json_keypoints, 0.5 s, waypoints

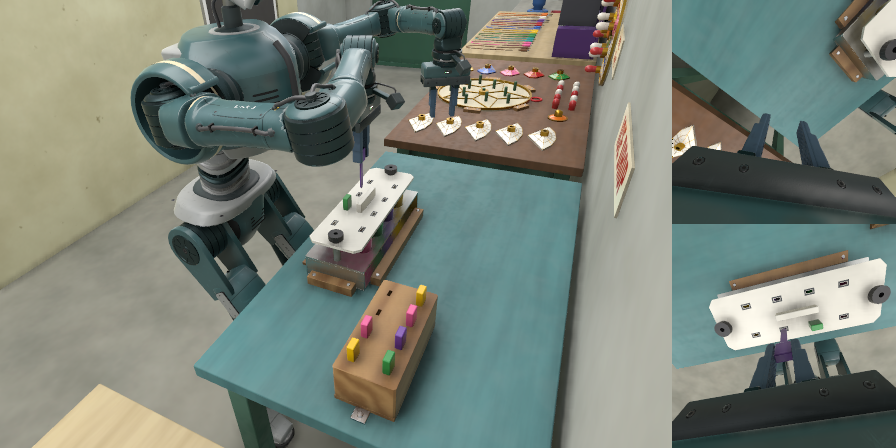R 289 27 198, -1 0 -100, -1 -100 0, 21. L 384 331 194, 0 1 -100, -88 -47 0, 38. Base. Camera 645 -785 627, -38 73 -57, 90 43 -5
{"right": {"points": [289.9, 26.1, 318.4, 288.8, 47.1, 198.4, 288.5, 6.0, 198.3]}, "left": {"points": [383.9, 329.6, 314.3, 358.2, 316.9, 194.2, 409.6, 344.4, 194.4]}, "base": [0.0, 0.0, 0.000]}

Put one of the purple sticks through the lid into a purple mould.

{"right": {"points": [284.0, 26.7, 294.9, 282.7, 46.2, 175.1, 282.4, 8.9, 174.8]}, "left": {"points": [384.0, 329.4, 314.3, 358.3, 316.7, 194.2, 409.7, 344.3, 194.4]}}
